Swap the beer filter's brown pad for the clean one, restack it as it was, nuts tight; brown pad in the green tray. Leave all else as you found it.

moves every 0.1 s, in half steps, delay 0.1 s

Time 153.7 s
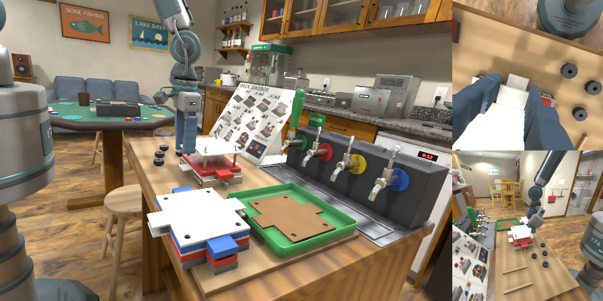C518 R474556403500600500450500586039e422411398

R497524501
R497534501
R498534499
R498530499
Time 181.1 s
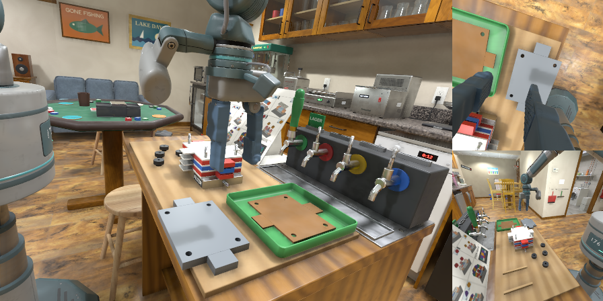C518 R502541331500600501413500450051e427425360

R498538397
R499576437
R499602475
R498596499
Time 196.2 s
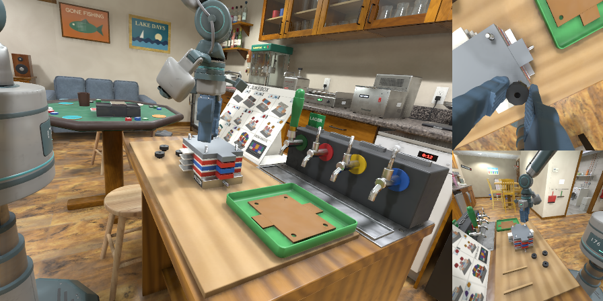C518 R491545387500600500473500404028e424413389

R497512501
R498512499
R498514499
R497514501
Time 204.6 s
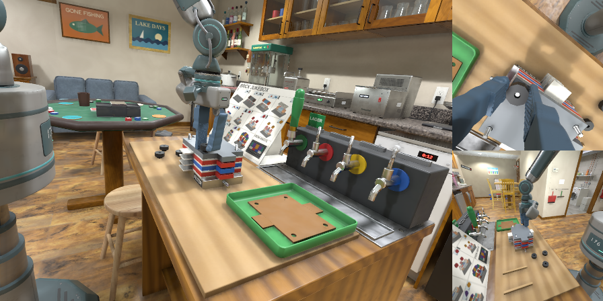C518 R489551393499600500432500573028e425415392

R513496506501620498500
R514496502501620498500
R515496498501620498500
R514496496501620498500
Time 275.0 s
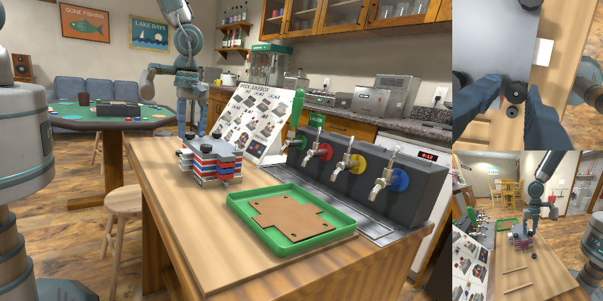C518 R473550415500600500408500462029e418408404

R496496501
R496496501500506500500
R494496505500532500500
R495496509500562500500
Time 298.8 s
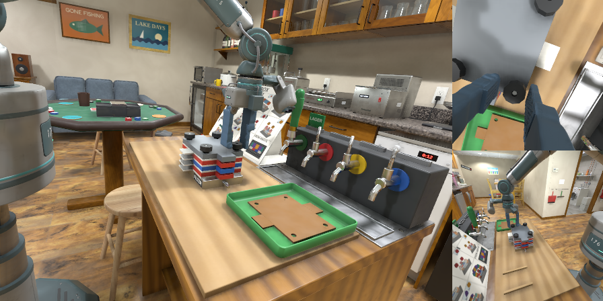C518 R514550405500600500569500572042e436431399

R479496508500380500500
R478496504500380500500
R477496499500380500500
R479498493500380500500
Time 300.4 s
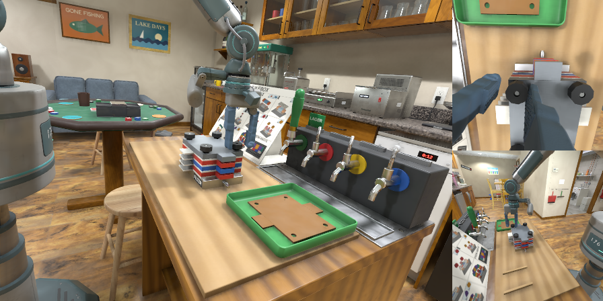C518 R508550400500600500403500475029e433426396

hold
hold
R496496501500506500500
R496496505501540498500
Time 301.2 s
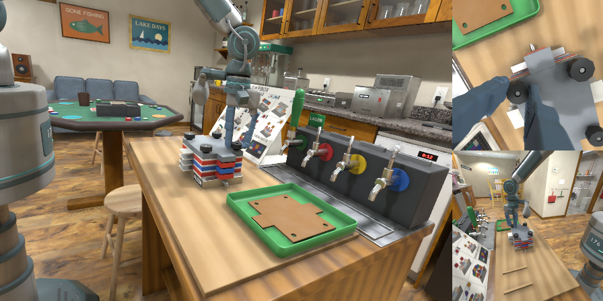C518 R508550402500600500403500525028e433426397

R507498513501620498500
R510498509501620498500
R510498507501620498500
R511498504501620498500
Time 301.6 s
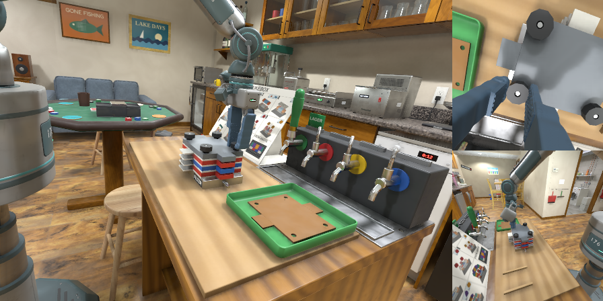C518 R510550404500600500458500591028e434427398

R512498502501620498500
R511498497501620498500
R510498495501620498500
R509496492501620498500
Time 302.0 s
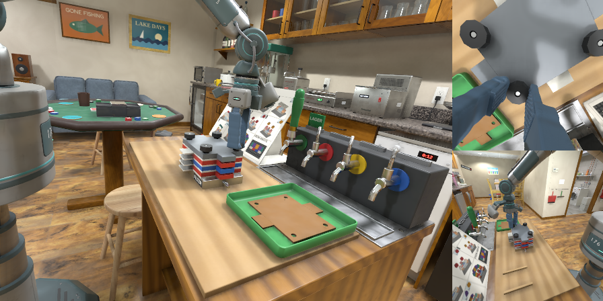C518 R513550404500600500554500584028e436430398

R505496489501622498500
R504496489501622498500
R500496487501620498500
R496496486500620500500
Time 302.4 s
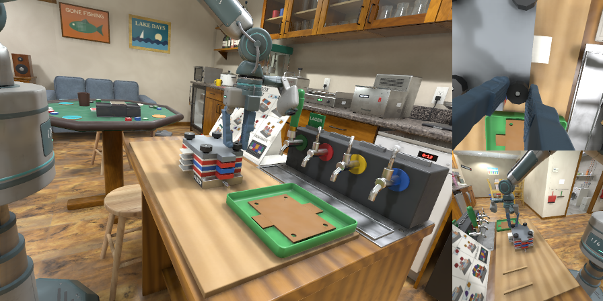C518 R515550401500600500600500510028e436431396

R493496487500620500500
R491496489500620500500
R488498490500618500500
R487498494500606500500
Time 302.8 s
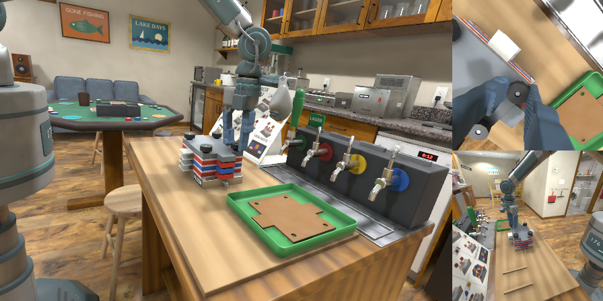C518 R514550399500600500570500429028e436430395

R489498496500588500513
R492498498500552500500
hold
hold
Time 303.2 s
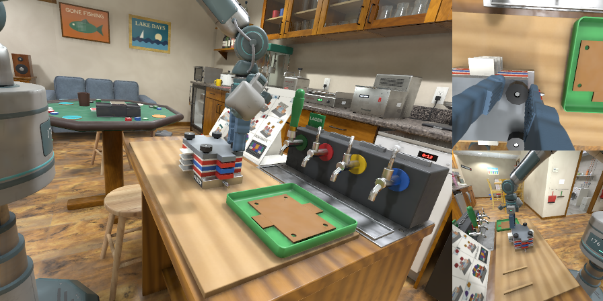C518 R512551398500600500525500403042e435429395

hold
hold
R499496497500490500500
R503494497500474500500
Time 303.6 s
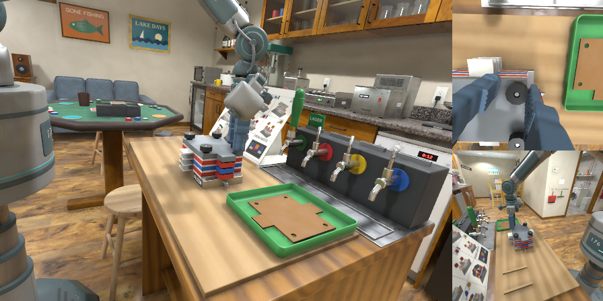C518 R512551398500600500526500403042e435429395

R508494500501436498500
R511496505500400500500
R511498512500384500500
R509498518500380500500
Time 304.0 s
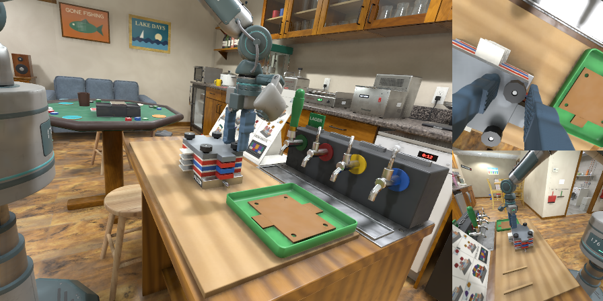C518 R515550398500600500580500439042e437431395

R504498520501380498500
R500496519501380498500
R494496519501380498500
R492496519500380500500
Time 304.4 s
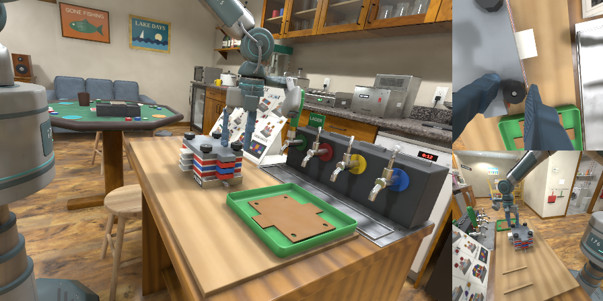C518 R516550402500600500599500514042e437432396

R488496517498380499500
R485496514501380498500
R482496511501380498500
R479498508500380500500
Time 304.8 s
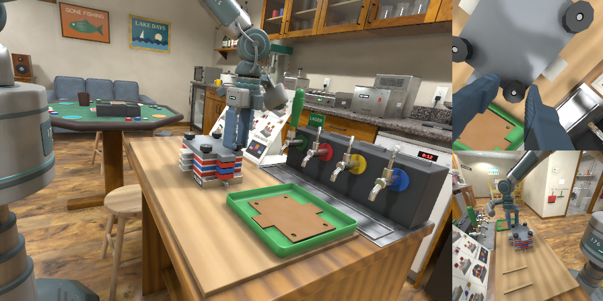C518 R514550405500600500551500586042e436430398

R478498504500380500500
R477496499500380500500
R479496493500380500500
R480498490498380499500
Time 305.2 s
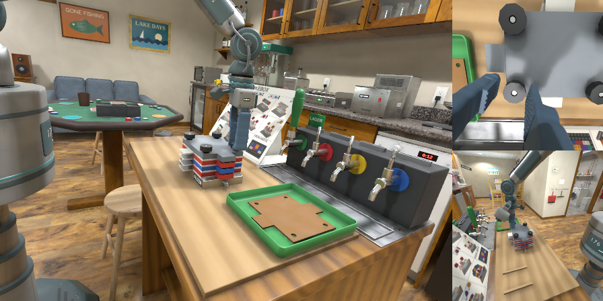C518 R509550405501600500454500589042e434427399

R483498486498380499500
R486496485497380501500
R490496484499380502500
R495498484500386500500
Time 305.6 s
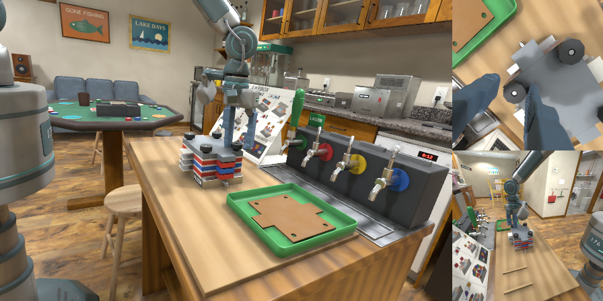C518 R507550402500600500402500520042e433425397

R497498484500408500500
R499496489498436499500
R501496496498466499500
R504498501498488499460
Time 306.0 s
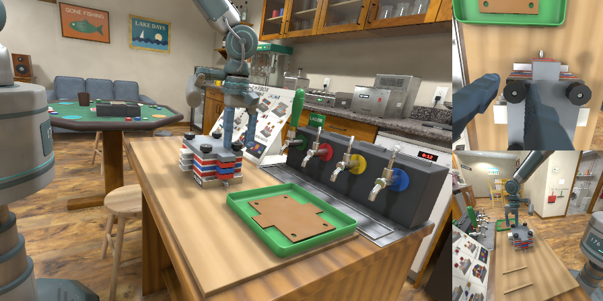C518 R507550400500600500404500471042e433425396

R501498503500500500500
hold
hold
R496496501500506500500
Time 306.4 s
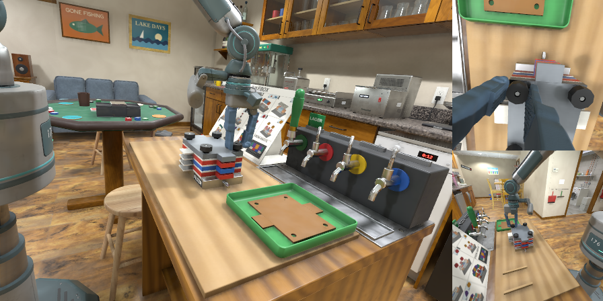C518 R508550400500600500405500469029e433426396

R496496505500534500500
R495496509500566500500
R498496512500594500500
R500496515500612500500
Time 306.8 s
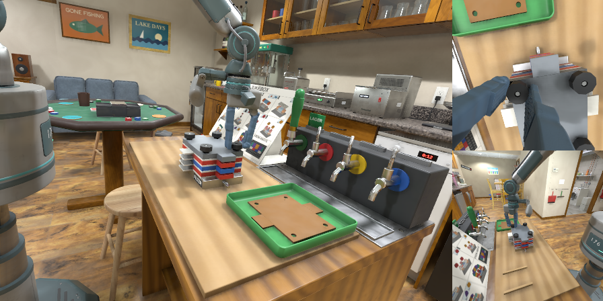C518 R508551401500600500400500502028e433426396

R502496513501618498500
R505496512501620498500
R507496511501620498500
R510496509501620498500
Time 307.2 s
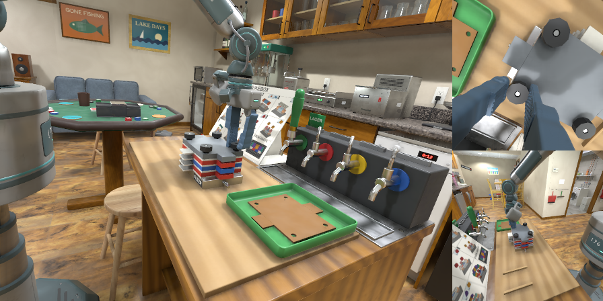C518 R509551404499600500438500579028e434427398

R511496505501620498500
R512496502501620498500
R511496499501620498500
R512496495501620498500
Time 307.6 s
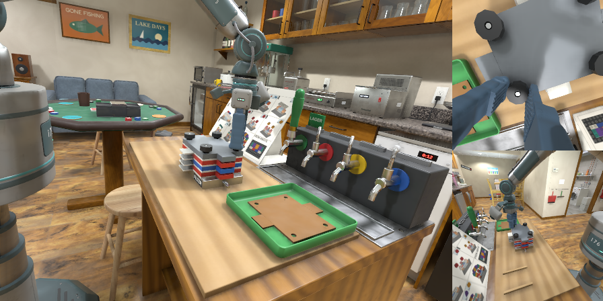C518 R512551405499600500523500597028e435429398

R509496492501620498500
R507496490501622498500
R504496489501622498500
R502496488500616500500
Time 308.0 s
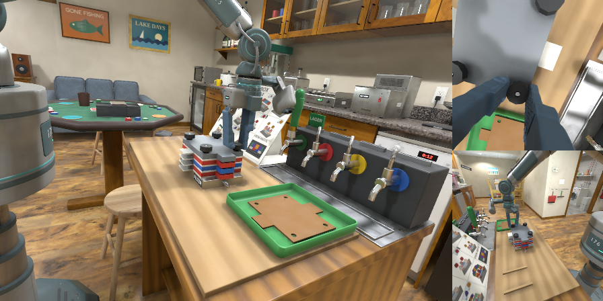C518 R515551402500600500595500533028e436431397

R499496489500596500500
R498496493500570500500
R497496497500540500500
R498496499
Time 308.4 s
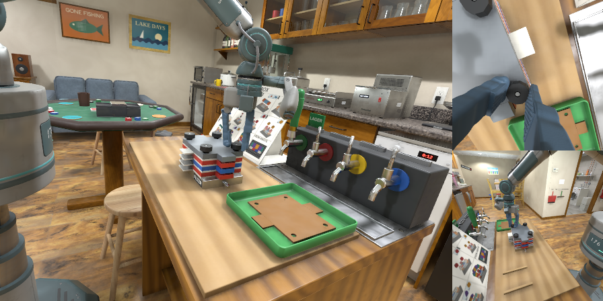C518 R515551400500600500598500482028e436431396

R497496501500506500500
hold
R497496501500504500513
hold
hold
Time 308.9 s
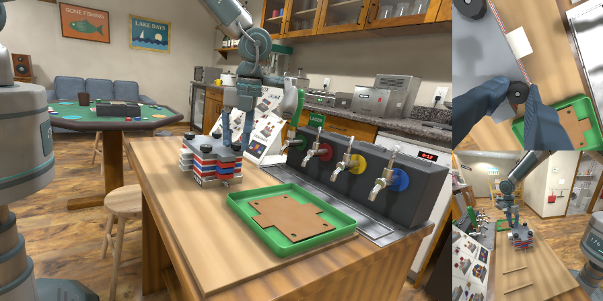C518 R515551400500600500598500480034e436431396

hold
R498496499
R501494498
R504488499
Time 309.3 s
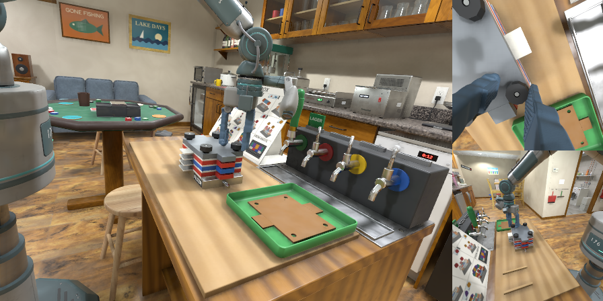C518 R515550400500600500598500479042e436431396

R503476499
R500460500500500500540
R496438501500500500540
R497418501500500500540
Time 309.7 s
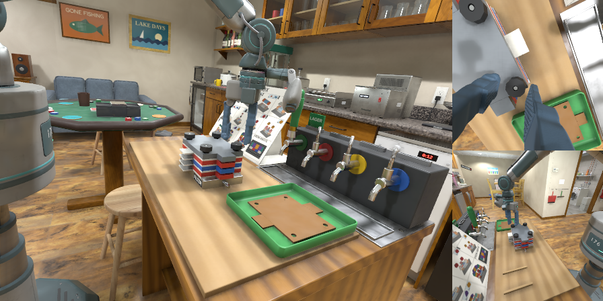C518 R516543400500600500598500479042e434428396

R496402501500500500540
R496398501500500500535
R496416501
R498442499
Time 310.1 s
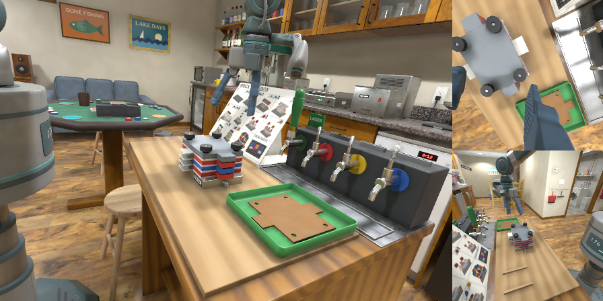C518 R516525400500600501598500479082e430420395

R498470499
hold
hold
hold
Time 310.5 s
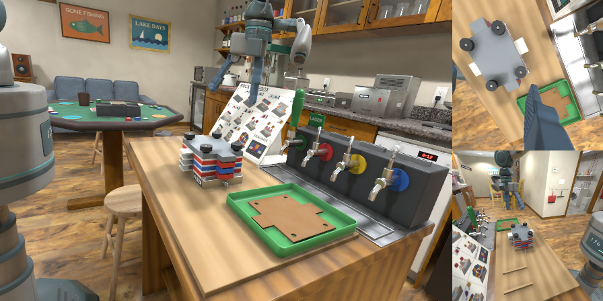C518 R516519400500600500598500479090e428418395

hold
hold
hold
R497496501
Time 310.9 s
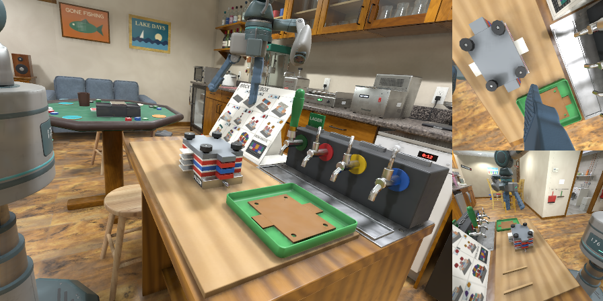C518 R516520400500600500598500479090e428418395

hold
hold
hold
hold
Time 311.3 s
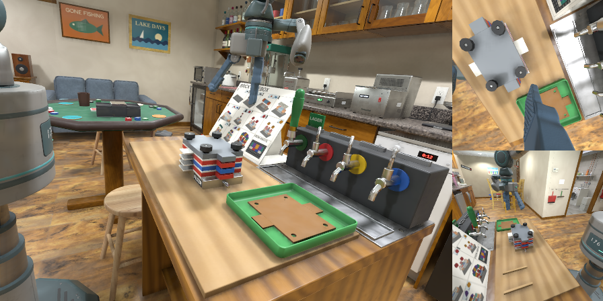C518 R516519400500600500598500479090e428418395

done
